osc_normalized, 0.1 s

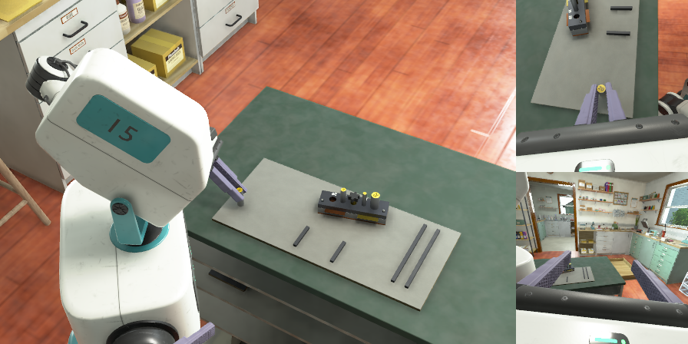R 191 -297 466, 84 54 -7, 53 -84 -8, 128. L 290 435 57, 55 -28 -79, -46 -89 -1, 17. Base. Camera 161 -837 1363, 10 71 -70, 98 -19 -5

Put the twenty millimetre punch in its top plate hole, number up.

[0.000, 0.000, 0.000, 0.000, 0.000, 0.000, -1.00, 0.081, -0.023, 0.058, 0.000, 0.000, 0.000, 0.83, 0.000, 0.000, 0.000]
